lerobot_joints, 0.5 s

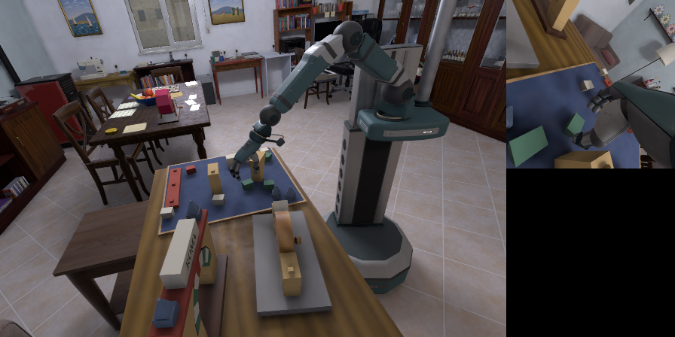R joints 67 44 88 10 -10, 324 -609 78, -9 -5 -99, 51 -86 0, 55, tips 16 12 125, 21 82 126, 4 82 125. Torso joints 636. Base. Camera 1099 -485 589, -84 -11 -53, -7 99 -9
{"j1.pos": 67.3, "j2.pos": 44.1, "j3.pos": 88.1, "j4.pos": 10.4, "j5.pos": -9.9, "grip.pos": 58, "thumb_x.pos": 15.5, "thumb_y.pos": 11.5, "thumb_z.pos": 124.5, "index_x.pos": 21.1, "index_y.pos": 82.0, "index_z.pos": 125.7, "middle_x.pos": 4.0, "middle_y.pos": 82.0, "middle_z.pos": 125.0, "t1.pos": 635.6, "forward.pos": 0.0, "left.pos": 0.0, "turn_left.pos": 0.0}

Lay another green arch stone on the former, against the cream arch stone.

{"j1.pos": 67.4, "j2.pos": 48.1, "j3.pos": 88.1, "j4.pos": 6.6, "j5.pos": -11.2, "grip.pos": 58, "thumb_x.pos": 15.5, "thumb_y.pos": 11.6, "thumb_z.pos": 124.5, "index_x.pos": 21.2, "index_y.pos": 82.0, "index_z.pos": 125.8, "middle_x.pos": 4.0, "middle_y.pos": 82.0, "middle_z.pos": 125.0, "t1.pos": 635.6, "forward.pos": 0.0, "left.pos": 0.0, "turn_left.pos": 0.0}
